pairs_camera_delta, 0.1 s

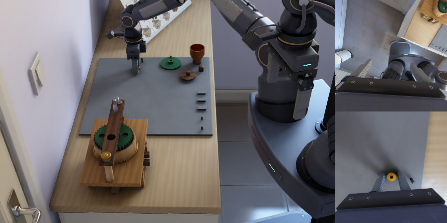R -123 -173 1826, 4 77 64, 4 -64 76, 37. L 232 -35 918, 4 76 65, -25 -62 74, 110. Base. Camera 1070, -4 -76 -65

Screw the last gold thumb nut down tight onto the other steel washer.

R: position x=+0 y=+0 z=+0 rotation rx=+0.0 ry=-0.1 rz=+0.1 grip=-37 | L: position x=+0 y=+0 z=+0 rotation rx=+0.0 ry=-0.1 rz=+0.1 | base forward=+0 left=+0 turn_left=+0.0
